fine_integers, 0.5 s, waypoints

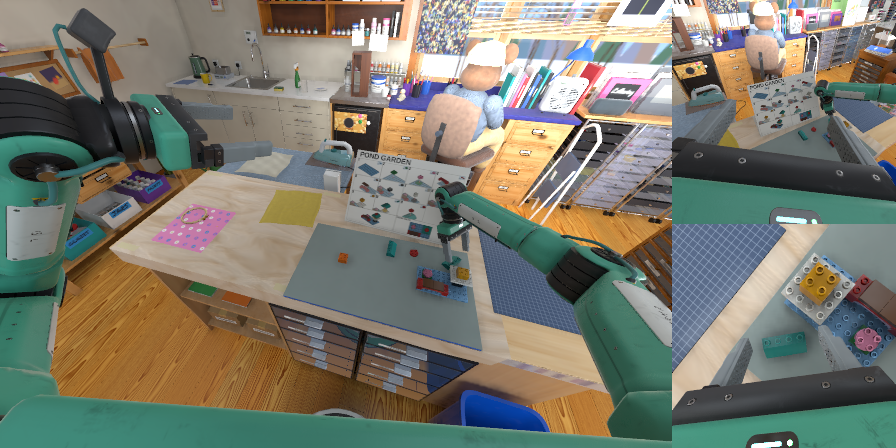R 647 -382 77, -42 -29 -86, -57 82 0, 80. L 485 170 552, 72 -65 -26, -69 -70 -17, 110. Base. Camera 138 5 696, 71 4 -70, 6 -100 0
64682,-38204,7705,7910,-25067,2076,7976,48455,17002,55169,20275,-9859,16676,11000,0,0,0

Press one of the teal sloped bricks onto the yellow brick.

64769,-38342,6377,7964,-25126,2111,7976,48467,17012,55162,20278,-9868,16676,11000,-1,-2,-4
